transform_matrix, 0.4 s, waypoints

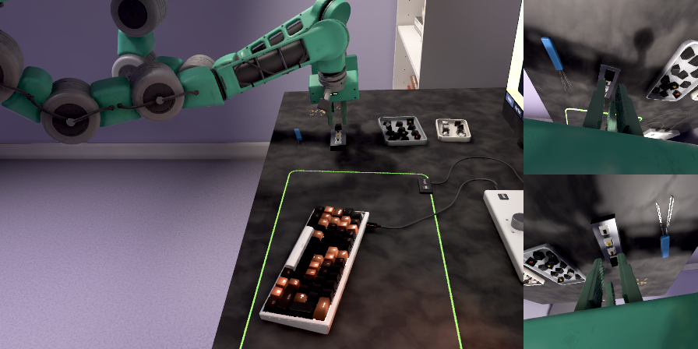R 498 278 54, -1 34 -94, -96 -25 -9, 23. L 487 321 63, 14 -22 -96, 96 26 8, 18. Base. Camera 806 -839 561, -37 79 -49, 92 39 -7
right matrix: 0.269 -0.963 -0.005 0.498 -0.906 -0.255 0.337 0.278 -0.326 -0.086 -0.941 0.054; gripper: 0.023
left matrix: -0.233 0.962 0.143 0.487 0.940 0.260 -0.222 0.321 -0.251 0.083 -0.964 0.063; gripper: 0.018
base: 0.000 0.000 0.000

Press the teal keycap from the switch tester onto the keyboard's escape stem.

right matrix: 0.277 -0.961 -0.008 0.498 -0.904 -0.263 0.337 0.283 -0.326 -0.086 -0.941 0.038
left matrix: -0.230 0.961 0.151 0.488 0.940 0.260 -0.222 0.319 -0.253 0.091 -0.963 0.051
